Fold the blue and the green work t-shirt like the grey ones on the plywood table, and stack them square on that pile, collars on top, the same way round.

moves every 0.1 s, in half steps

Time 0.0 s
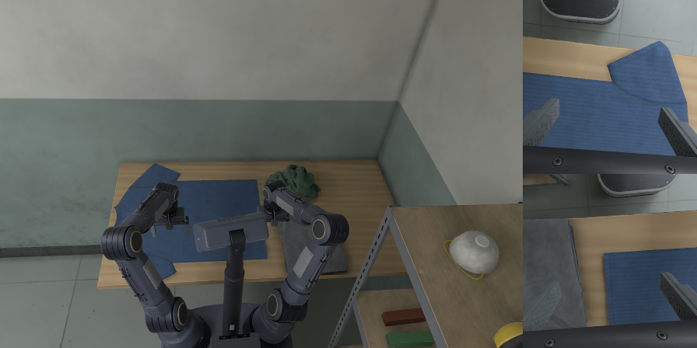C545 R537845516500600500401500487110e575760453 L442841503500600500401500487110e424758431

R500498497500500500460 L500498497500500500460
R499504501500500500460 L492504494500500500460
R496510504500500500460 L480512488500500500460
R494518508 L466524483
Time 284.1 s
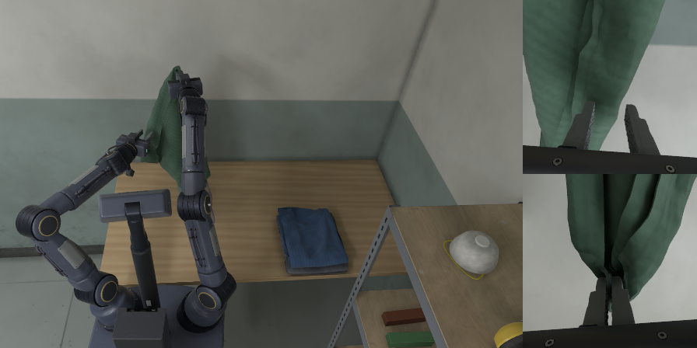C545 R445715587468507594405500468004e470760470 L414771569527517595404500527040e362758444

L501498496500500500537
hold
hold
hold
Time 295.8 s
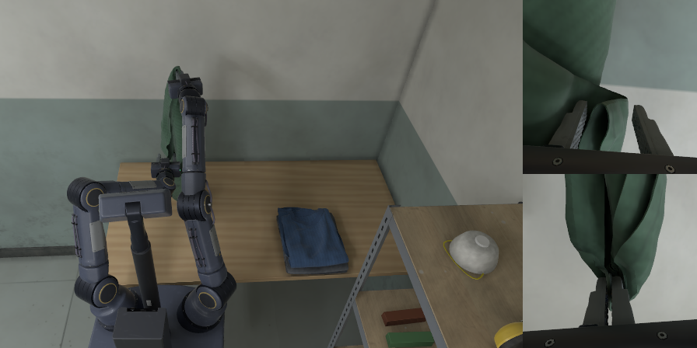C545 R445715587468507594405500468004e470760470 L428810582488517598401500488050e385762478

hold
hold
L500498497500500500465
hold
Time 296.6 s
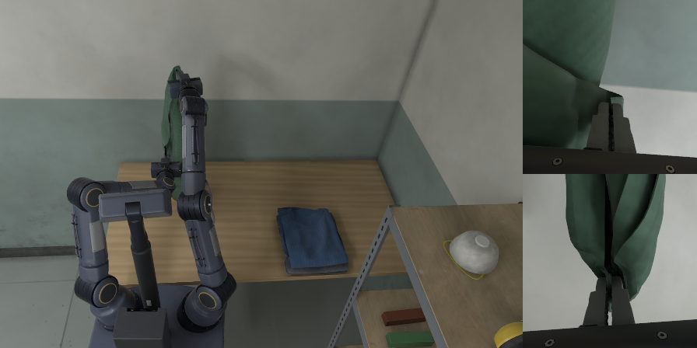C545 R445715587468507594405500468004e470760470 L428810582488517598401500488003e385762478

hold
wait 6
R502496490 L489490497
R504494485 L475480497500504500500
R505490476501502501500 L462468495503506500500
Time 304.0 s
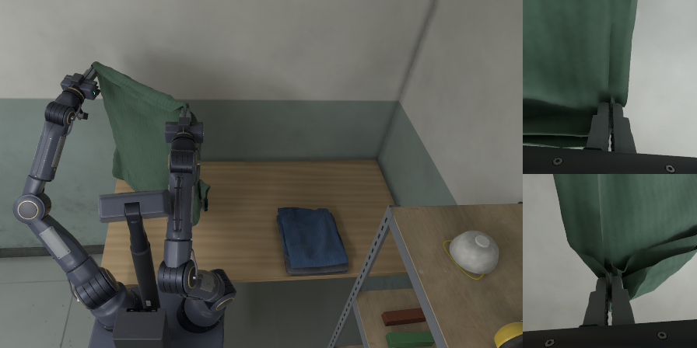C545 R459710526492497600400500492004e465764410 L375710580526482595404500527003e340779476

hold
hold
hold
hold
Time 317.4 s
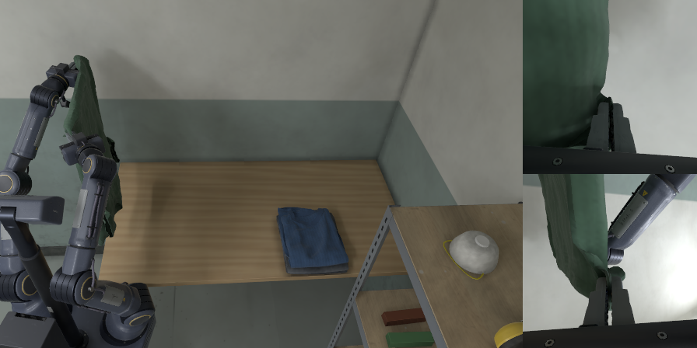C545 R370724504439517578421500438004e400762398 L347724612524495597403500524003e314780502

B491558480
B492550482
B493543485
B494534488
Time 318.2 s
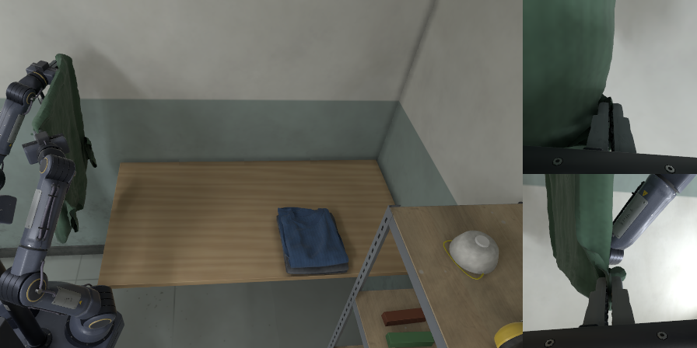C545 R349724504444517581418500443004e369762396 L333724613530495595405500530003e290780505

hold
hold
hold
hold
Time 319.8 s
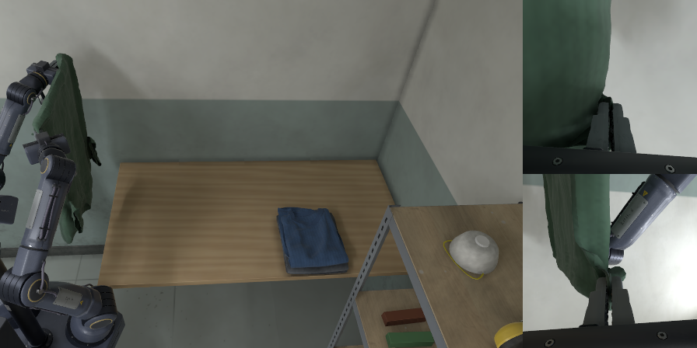C545 R349724504444517581418500443004e369762396 L333724612530495595405500530003e290780505

hold
hold
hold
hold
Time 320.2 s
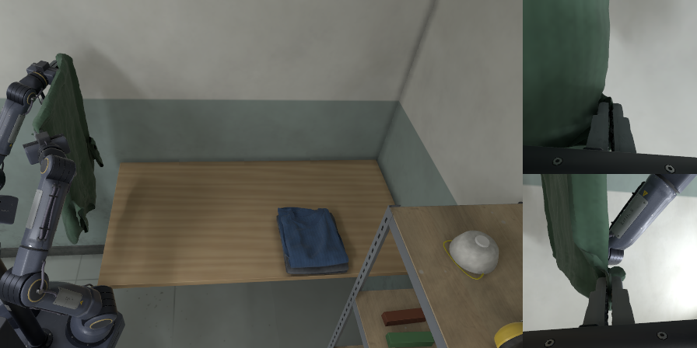C545 R349724504444517581418500443004e369762396 L333724612530495595404500530003e290780505

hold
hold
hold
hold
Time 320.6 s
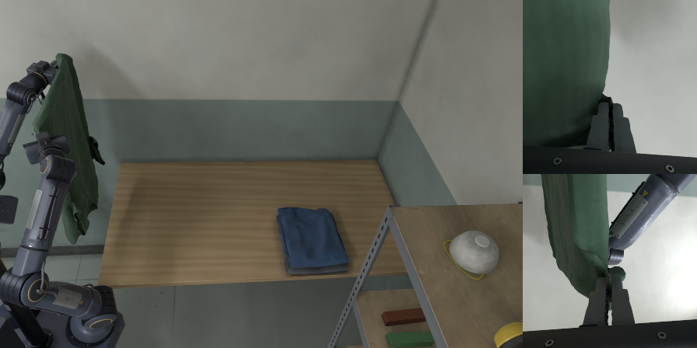C545 R349724504444517581418500443004e369762396 L333724612530495595404500530003e290780505

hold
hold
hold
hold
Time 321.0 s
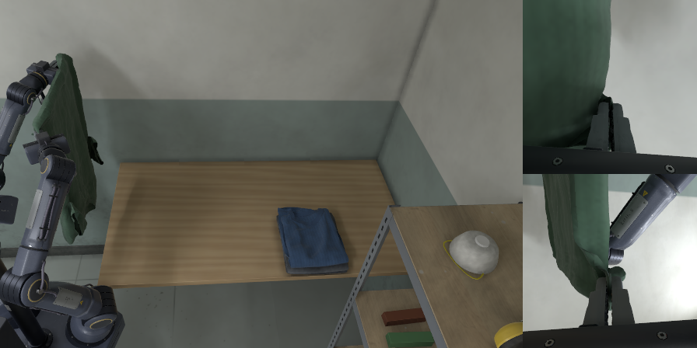C545 R349724504444517581418500443004e369762396 L333724612530495595404500530003e290780505

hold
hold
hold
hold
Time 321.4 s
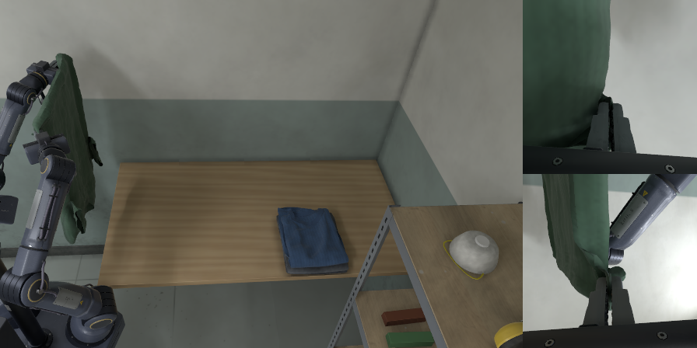C545 R349724504444517581418500443004e369762396 L333724612530495595404500530003e290780505

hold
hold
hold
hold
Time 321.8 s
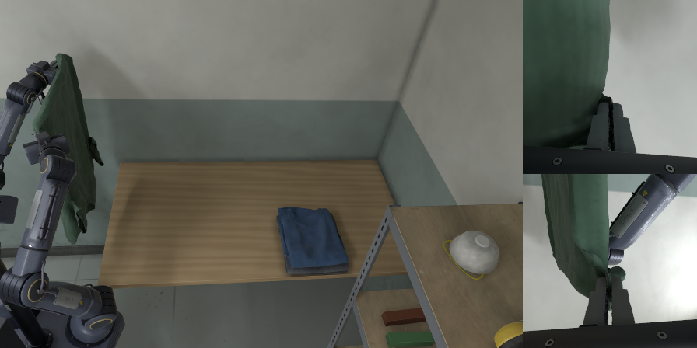C545 R349724504444517581418500443004e369762396 L333724612530495595404500530003e290780505

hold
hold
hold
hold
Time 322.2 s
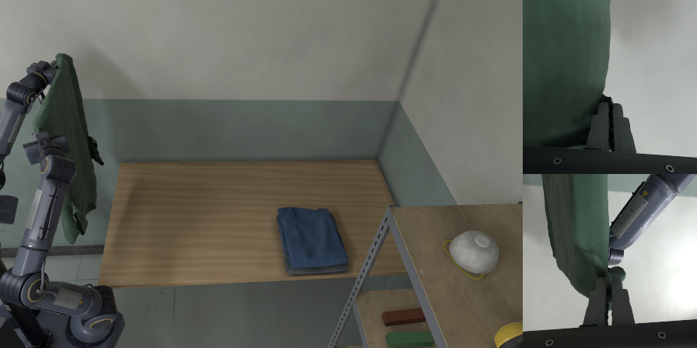C545 R349724504444517581418500443004e369762396 L333724612530495595404500530003e290780505

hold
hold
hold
R500512497497500497500 L500508497
R499528496493502496500 L501518496497502500500
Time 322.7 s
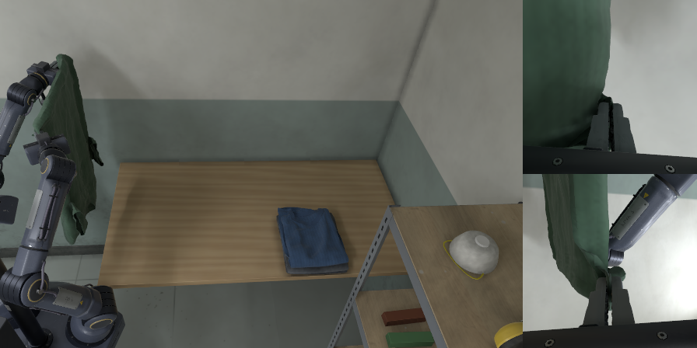C545 R349726504444519581418500443004e369762396 L333725612530496595404500530003e289780505

R497544494490504493500 L500530494496502501500
R499552493487504490500 L500538492494502503500
R500562492483504488500 L500546492493504504500
R500570492479506487500 L502552493491504503500
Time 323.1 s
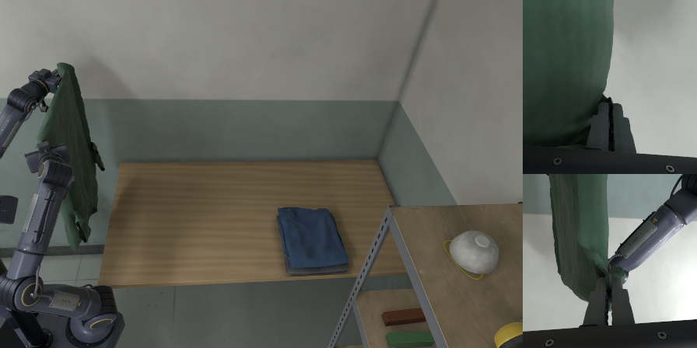C545 R349738503449532580416500446003e366764393 L333734611532501595405500532003e280781505

R499570493479508487500 L502554493491504503500
R500572494479508487500 L503554492491504503500
R500568494479508487500e469512505 L503552492491504503500
R502566493478508488500e466512508 L503550492490504504500
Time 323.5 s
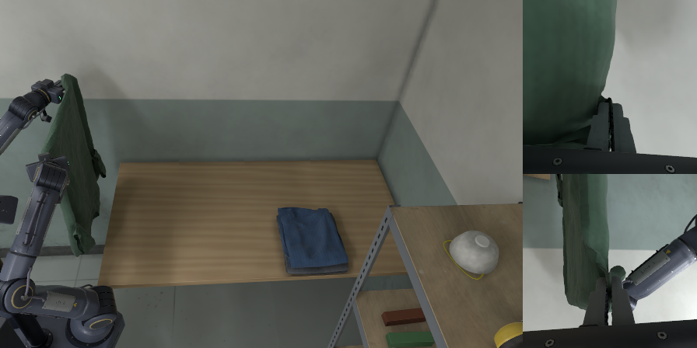C545 R348754503457549576413500451003e360767393 L334746610534507594406500535003e272783504

R503562494479510490500e474510508 L502548493490504504500
R503560494479510490500e489506503 L503548494491504503500
R503556494478510488500e500500503 L504548496491504503500
R503552494478510488500e507494504 L506544494491504503500
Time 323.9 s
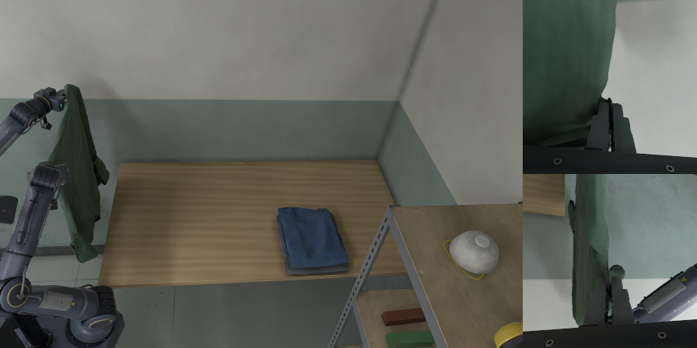C545 R349767502467564570409500458003e357768394 L334757610537514592407500537003e267785503

R507548496479510490500e508492506 L509544494493504504500
R511546495479510490500e511490509 L513544496493504504500
R518542496479512493500e514488512 L521540499491504503500
R523540497479514493500e514488517 L530538499491504503500
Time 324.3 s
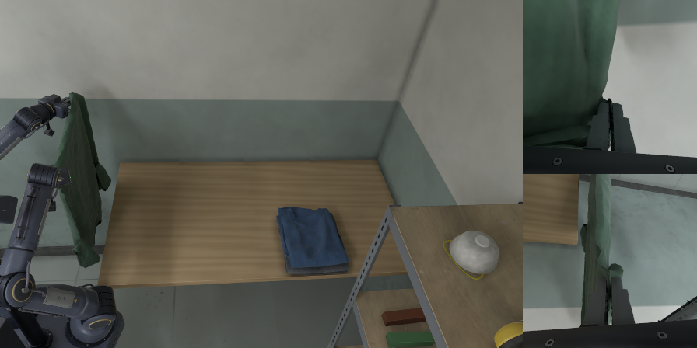C545 R350775502476575562407500464003e359766395 L336765609539519590408500539003e266786504

R530538499479514493500e507490521 L535538499493504504500
R534534500479514493500e507488524 L540536501493502504500
R540532501480514494500e517484526 L545534501494502503500
R545530501480514494500e514486528 L552530502494504503500
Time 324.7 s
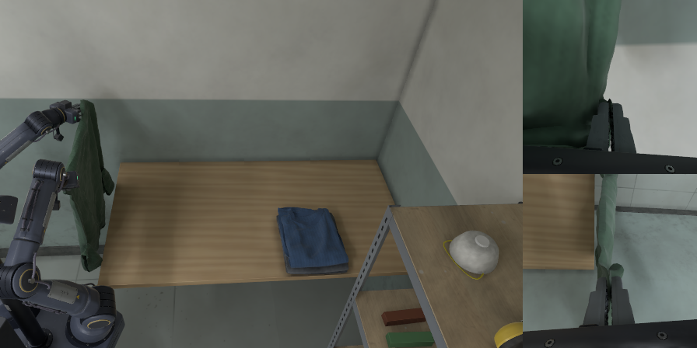C545 R358784503487586550403500475003e362763400 L346774610540525588409500542003e270788507

R552526502479512495500e507488533 L558526502496504501500
R558522502482510495500e505488537 L564522502497504500500
R561518502486508497500 L566516502499504501500
R564516502486508497500 L569514502499504501500
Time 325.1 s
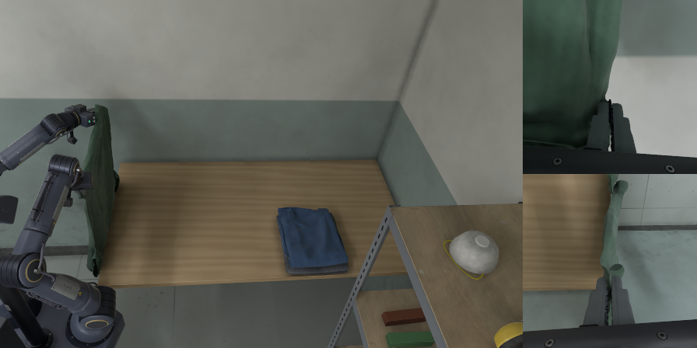C545 R371789504493592539402500482003e364761407 L359779612543528586410500544003e278791512

R565514504487506498500 L569510502
R564510505490504498500 L566510505500502500500
R565508504492504497500 L568508504
R562506504493504498500 L566504505500502500500
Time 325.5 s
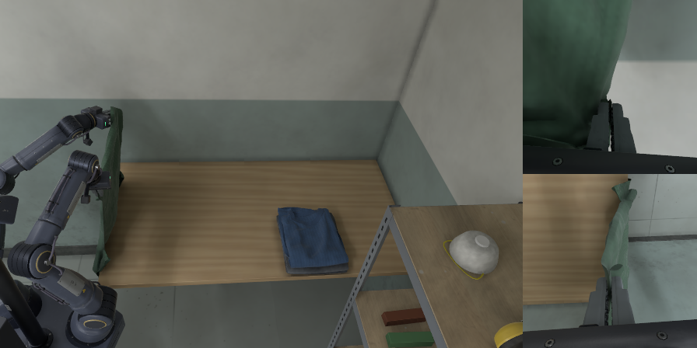C545 R384792506495595532401500485003e369758413 L374782613544528585411500546003e291793515

R558504502494504500500 L562502504500502500500
R552502502496504499500 L555502502500502500500
R541500502 L544500502
R530498502 L531498500
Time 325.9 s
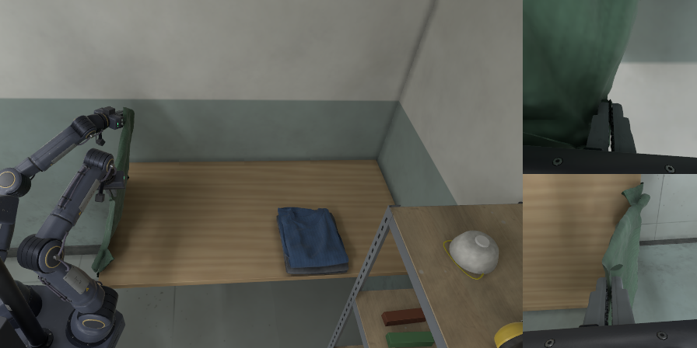C545 R395792507496595530401500487003e373756417 L385782614545529585412500547003e303795516

R516498499 L516496499
R506498497
L499498499500502500500
hold
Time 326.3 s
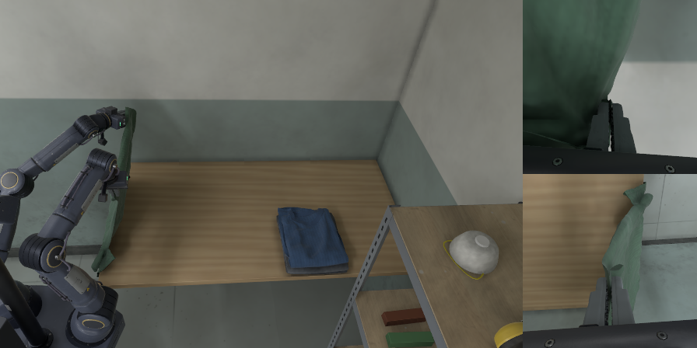C545 R396792507496595530401500487003e375756417 L386782615545529584412500547003e306795516

hold
hold
L499498496
R497498497
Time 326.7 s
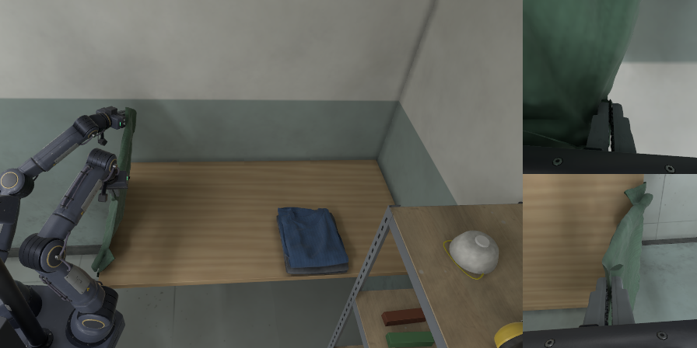C545 R396792507496595530401500487003e375756417 L386782615545529584412500547003e306795516

R496498499
hold
R499498496499502501500
R499498496
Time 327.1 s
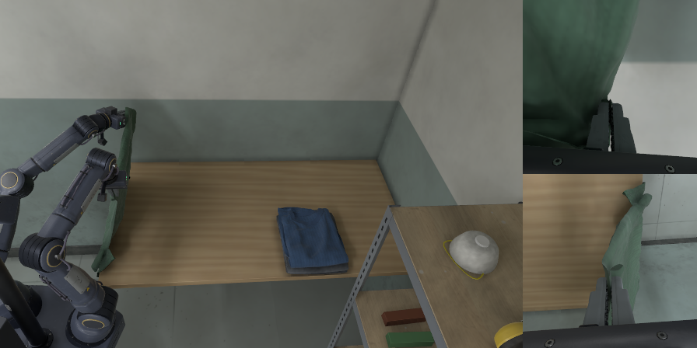C545 R396792507496596529401500488003e374756417 L386782614545529584412500547003e306795516

R500498497500500500500
L500498497
hold
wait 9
R496500496 L497498497 B500499500
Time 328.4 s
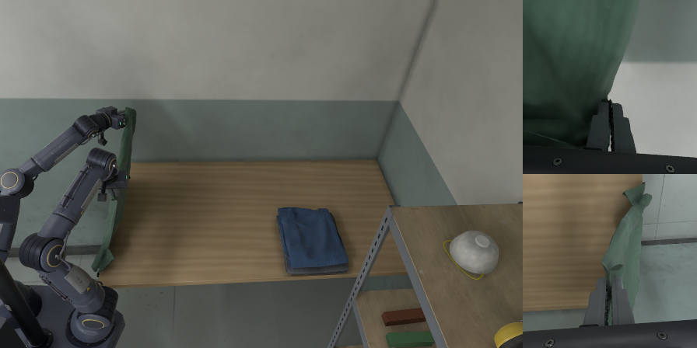C545 R396792507496595529401500487003e375756418 L386782614545529584412500547003e306795516

R492500497 L493498496 B501497500
R487498496 L487498496 B502494500
R485498496 L485498496 B503492500
R483498494 L483498494 B503491501
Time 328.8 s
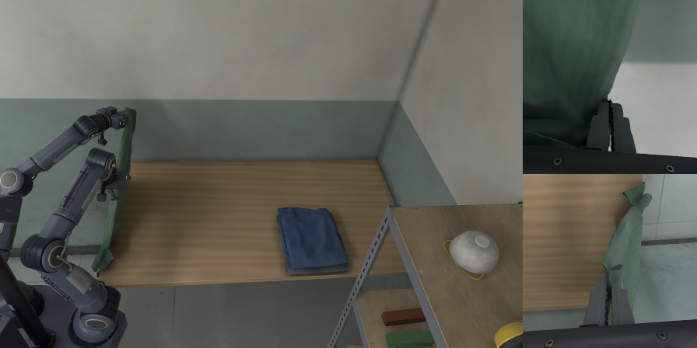C545 R395792507496595529401500487003e376756417 L386782614545529584412500547003e305795516

R477498494 L477496494 B504489501
R473498493 L475496494 B505488501
R473500493 L475498494 B505487500
R470500493 L473498493 B505486500
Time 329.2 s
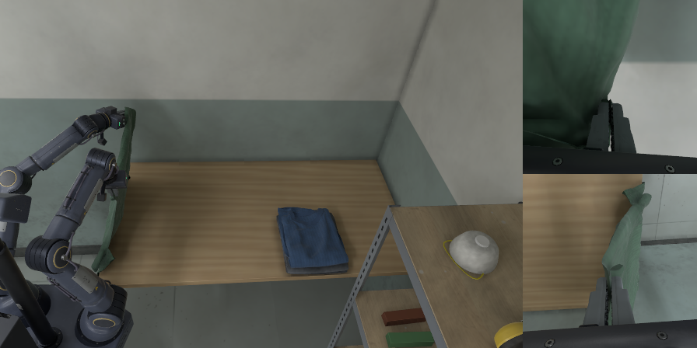C545 R395792508496595529401500487003e378757417 L386782615545529584412500547003e304794517

R469498491 L472498491 B505485501
R469498491500502500500 L470498493 B505484501
R470498493 L469498494 B505485501
R472498494 L472498494 B505486501
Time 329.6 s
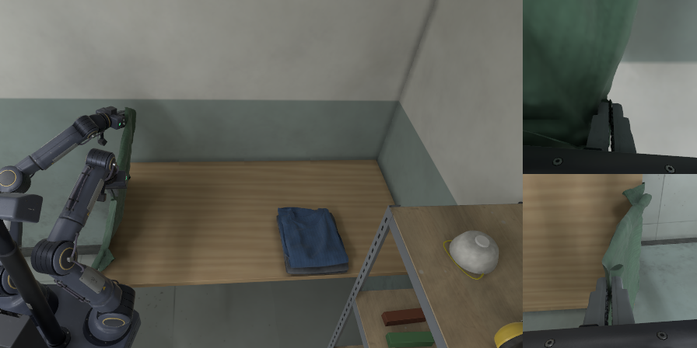C545 R395792507496595529401500487003e382758416 L386782614545529585412500547003e304793517

R472498494 L473498493 B505487501
R475500494 L476498493 B504488500
R480500494 L482498493500502500500e480506503 B504489500
R483498494 L485498496 B503491500
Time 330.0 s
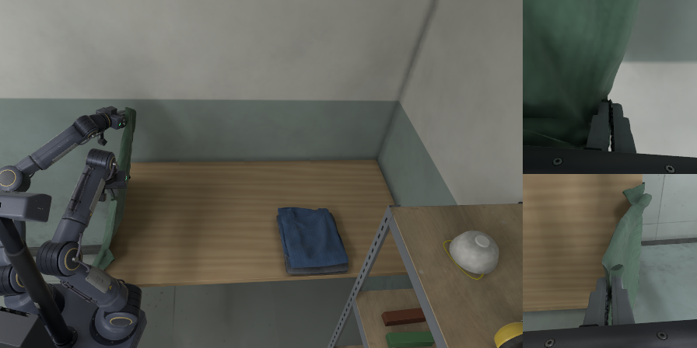C545 R395792507496596529401500487003e385759416 L386782614545529584412500547003e304792517

R487498496 L486500497 B502493501
R490498496 L490498496 B501496500
B501498500
hold
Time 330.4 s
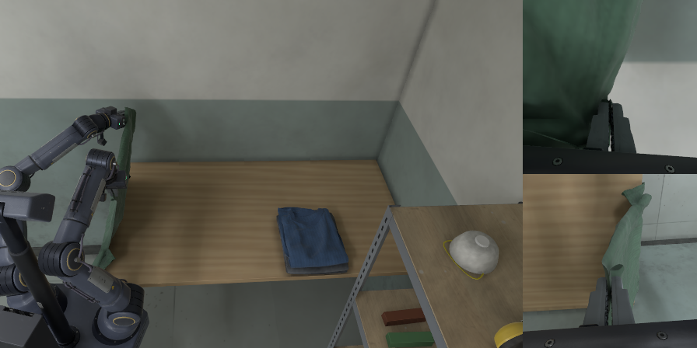C545 R395792507496596529401500487003e387759416 L386782614545529584412500547003e304793517

hold
hold
hold
hold
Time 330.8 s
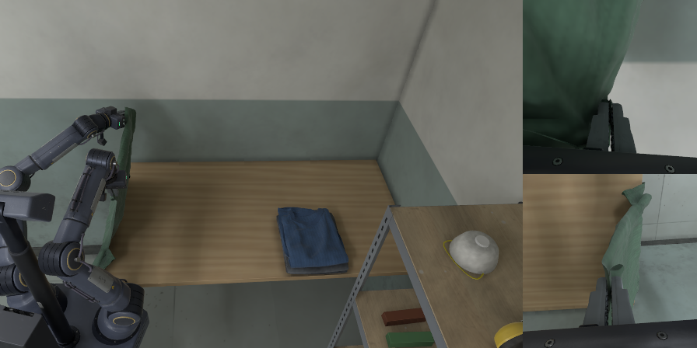C545 R395792507496596529401500487003e387759416 L386782615545529584412500547003e304793517

hold
hold
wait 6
B501498500
B504488500
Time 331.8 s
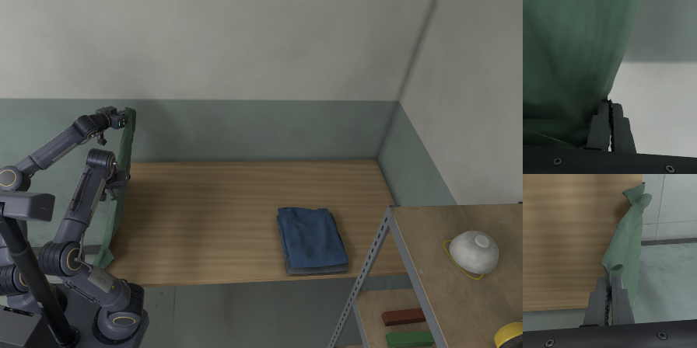C545 R395792508496596529401500487003e387759416 L386782615545529584412500547003e304793517

B508474500
B513460500
B516451499
B518447499
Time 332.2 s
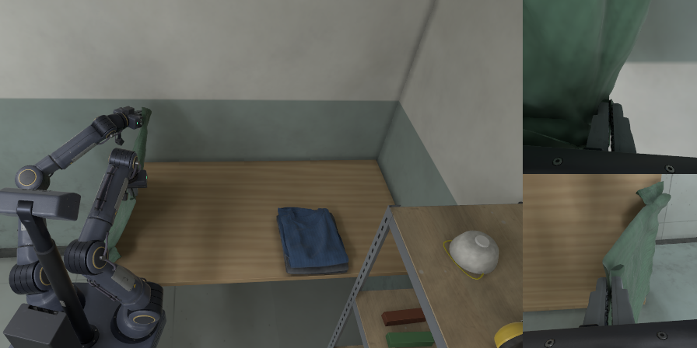C545 R412792509496596529401500487003e403759418 L402782616546529584412500548003e320793519

B517448499
B514457499
B510469499
B506483500
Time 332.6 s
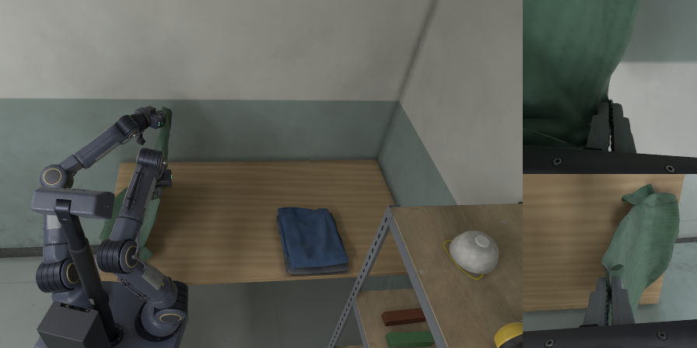C545 R433792512496595529401500487003e423759420 L424782619546529584412500548003e340793521

hold
hold
hold
hold
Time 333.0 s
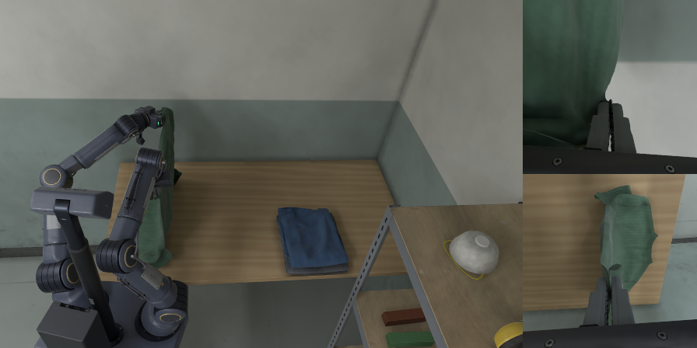C545 R432792512497596529401500488003e423759420 L423782619546529584412500548003e341793521

hold
hold
hold
hold
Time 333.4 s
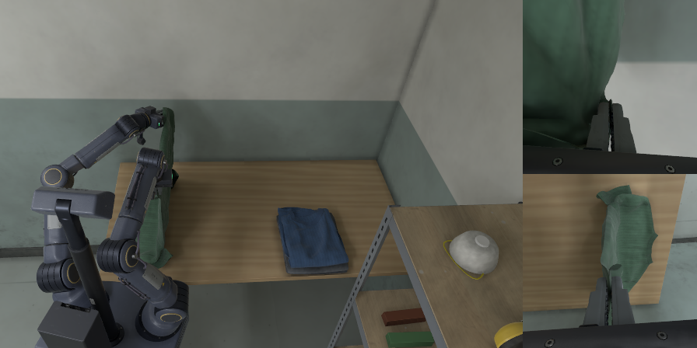C545 R432792512496596529401500488003e424759420 L423782619546529584412500548003e341793521

hold
hold
hold
hold
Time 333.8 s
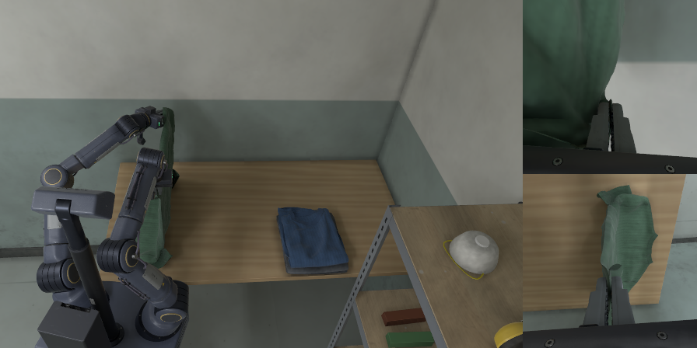C545 R432792512496596529401500488003e424759420 L423782619546529584412500548003e341793521

hold
hold
hold
hold
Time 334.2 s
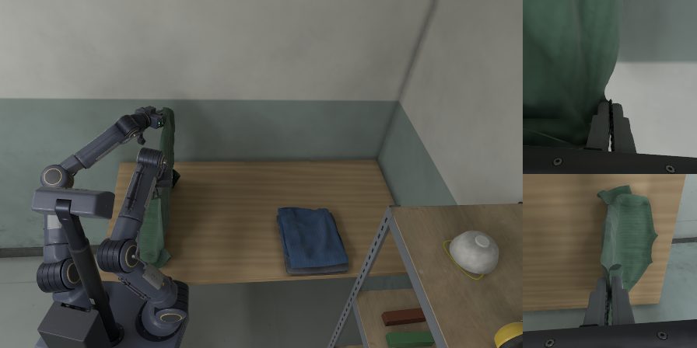C545 R432792512496596529401500488003e424759420 L423782619546529584412500548003e341793521

hold
hold
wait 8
R507508499 L509508497
R516518499 L517520500499500501500
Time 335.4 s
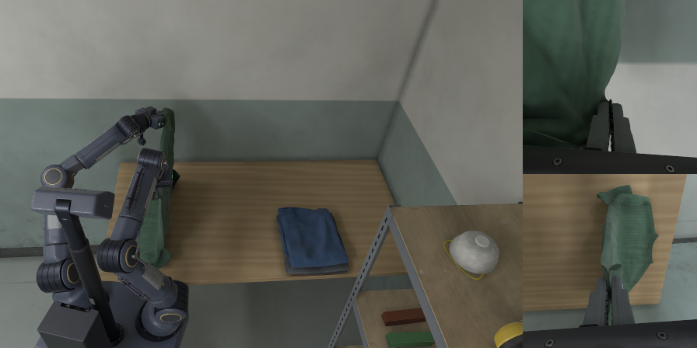C545 R433794512496596529401500488003e424759420 L424784619546529584412500548003e341793522

R523528500497500500500 L525532500497500503500
R525534500 L530538502496500501500
R530544502497500500500 L534548500496500501500
R531548500497500500500 L534554503496500501500
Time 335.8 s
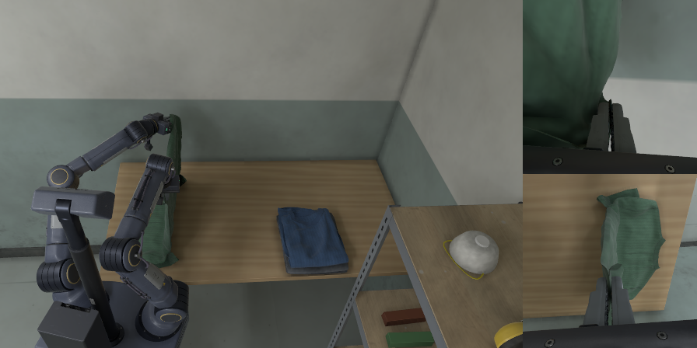C545 R439802513496596527401500487003e425758421 L430793620545532583412500547003e345795524

R530552499496500499500 L533558502494500503500
R525552500496500499500 L530558502494500503500
R523554500496500499500e497500517 L528560500496500504500
R520556500496500499500 L523562500494500503500
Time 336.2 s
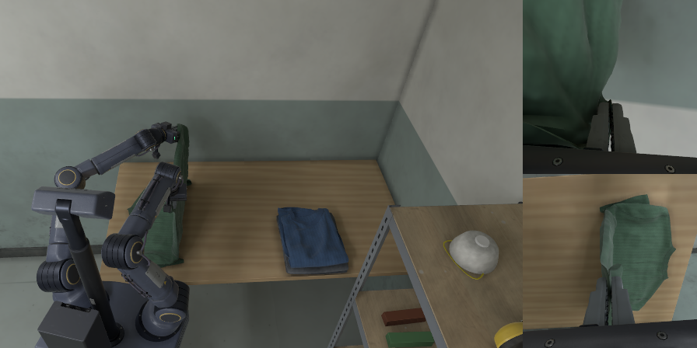C545 R444814514497597524401500487003e426758423 L437806621544536582412500547003e349799526

R517558500496502499500 L520562500493500504500
R516558499494500500500 L518564499493500504500
R514558497494500500500 L518564499493500504500
R514560497494500500500 L518564499493500504500e515530513
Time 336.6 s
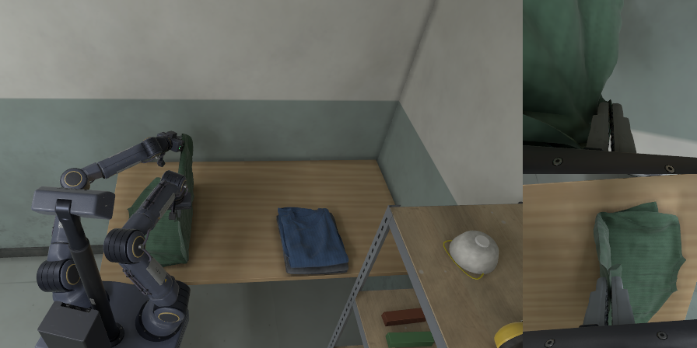C545 R447827514497598520401500487003e426757427 L441821622543542580412500547003e352803528

R513560499496500499500 L516562499493500504500e515530513
R510560499496500499500 L513564499494500503500e513530513
R507560499494500500500 L513564499494500503500
R507562499 L511568500493500504500
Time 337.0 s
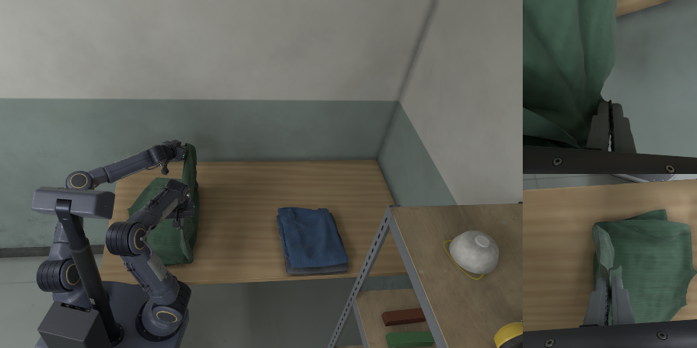C545 R449840514498599516401500487003e426757433 L444835622541547578412500547003e355810531

R509562497497502500500e492504538 L511566500493500504500
R506560497497502500500e491506539 L510564499494500503500
R504562499496500499500e494508542 L509566497494500503500
R504560499e497508542 L507564499493500504500
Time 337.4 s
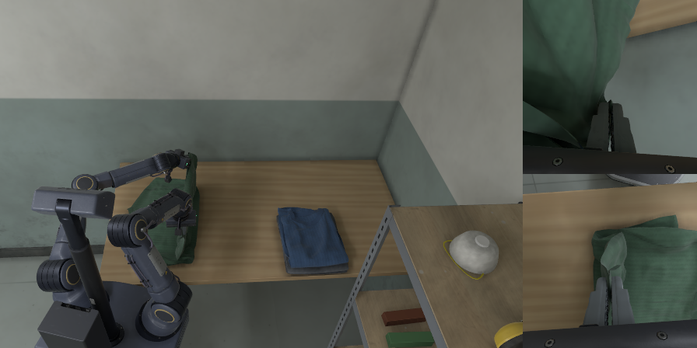C545 R451854515498599513401500487003e425758442 L446849622540552576412500547003e358815533

R506560497497500500500e498508544 L507564499493500504500
R506560497e501508547 L507566499493502504500
R504560499497500500500 L507566499494500503500
R503562497 L506564500494500503500
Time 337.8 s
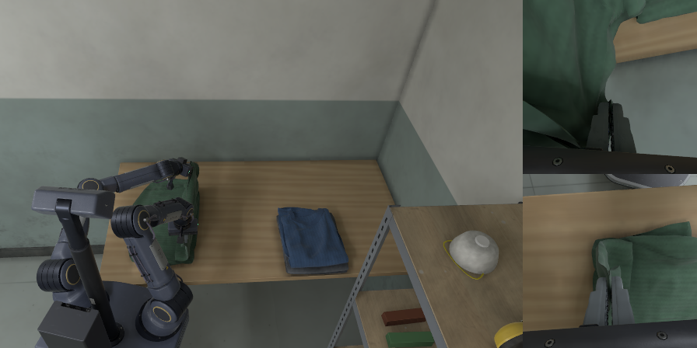C545 R452868515498599511401500487003e425760451 L447864622539557573412500547003e361822534

R503560497 L506564497494500503500
R501560499 L506564497494500503500
R501556499497500500500 L503560497494500503500
R501550499 L503554497494500503500
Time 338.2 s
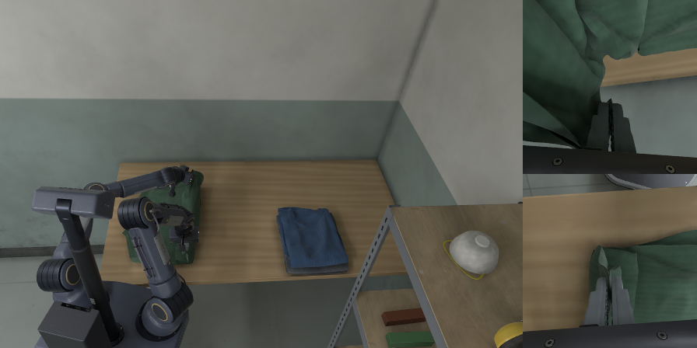C545 R452881515499599510401500487003e427763462 L448878623538561570412500547003e364828535

R501538499e499518537 L501542499
R500528497e498514527 L501530499497500503500
R499516496e501508516 L500516497
hold
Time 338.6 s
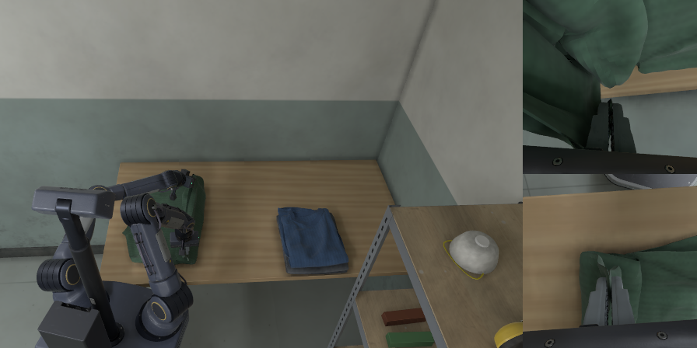C545 R452886515499599510401500487003e427766468 L449884623537562569412500547003e366832535

hold
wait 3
R500498500
hold
hold
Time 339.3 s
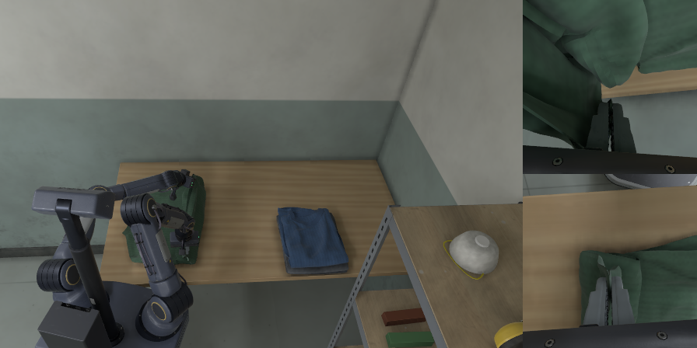C545 R452886515498599510401500487003e427766468 L449884623537562569412500547003e366832535

R501498499
hold
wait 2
B501497500
B504490500
